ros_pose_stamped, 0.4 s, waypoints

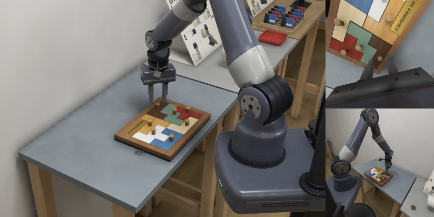R 322 -337 66, 0 0 -100, 98 19 0, 36. Base. Camera 409 981 887, -7 -83 -55, -100 7 1
pose: {position: {x: 0.3222, y: -0.3367, z: 0.0661}, orientation: {x: 0.637, y: 0.771, z: 0.000, w: 0.000}}
gripper: {position: 0.0356}
base: {forward: 0.0000, left: 0.0000, turn_left: 0.000}

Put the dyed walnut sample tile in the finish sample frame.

pose: {position: {x: 0.3077, y: -0.3269, z: 0.1441}, orientation: {x: 0.637, y: 0.771, z: 0.000, w: 0.000}}
gripper: {position: 0.0404}
base: {forward: 0.0000, left: -0.0002, turn_left: 0.000}
